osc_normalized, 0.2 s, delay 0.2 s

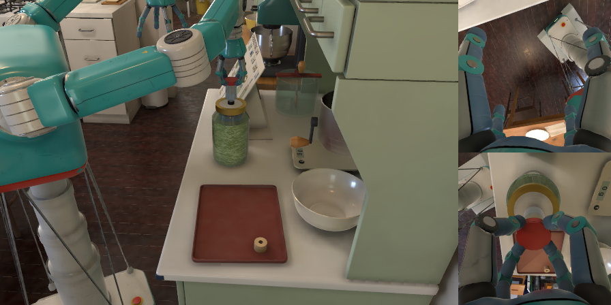R 552 -114 1128, 3 4 -100, 34 -94 -2, 33, tips 0 -23 122, 22 0 122, 0 23 122, -24 0 122. L 420 91 1231, 0 0 -100, 0 -100 0, 126, tips 0 73 123, 73 0 123, 0 -73 123, -73 0 123. Base. Camera 116 -1025 1530, 36 76 -54, 91 -43 0

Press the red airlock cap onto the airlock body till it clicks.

[-0.001, 0.002, -0.015, 0.000, 0.000, 0.000, 0.72, 0.000, 0.000, 0.000, 0.000, 0.000, 0.000, 0.000, 0.000, 0.000, 0.000, 0.000, 0.000, 0.000, 0.000, 0.000, 0.000, 0.000, 0.000, -1.00, 0.000, 0.000, 0.000, 0.000, 0.000, 0.000, 0.000, 0.000, 0.000, 0.000, 0.000, 0.000, 0.000, 0.000, 0.000]
